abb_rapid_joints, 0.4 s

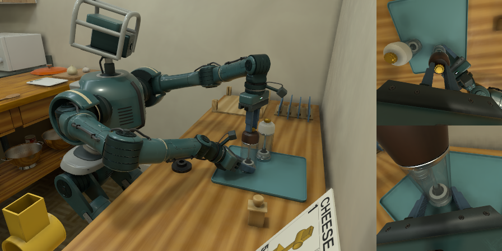R joints 93 28 -110 103 -154 32 76, 562 33 23, 65 57 -50, 66 -75 0, 58. L joints 102 3 -77 47 90 -108 -155, 567 37 171, 0 0 -100, -35 -94 0, 24. Torso joints 259. Base. Camera 702 -816 528, -36 85 -39, 92 39 0
T_ROB_R: MoveAbsJ [93.2,27.5,-109.8,102.6,-153.9,32.4,76.5], vmax, fine, tool0;
T_ROB_R: g_MoveTo 57.9;
T_ROB_L: MoveAbsJ [102.3,2.9,-76.9,46.8,89.8,-108.3,-155.1], vmax, fine, tool0;
T_ROB_L: g_MoveTo 23.6;
Set_torso [258.9];
Set_base [0.0,0.0,0.0];

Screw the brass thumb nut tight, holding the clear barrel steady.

T_ROB_R: MoveAbsJ [93.4,27.5,-110.0,102.5,-153.5,32.0,76.3], vmax, fine, tool0;
T_ROB_R: g_MoveTo 48.4;
T_ROB_L: MoveAbsJ [102.0,3.0,-76.4,46.9,89.4,-108.4,-165.3], vmax, fine, tool0;
T_ROB_L: g_MoveTo 15.3;
Set_base [0.1,0.0,0.0];
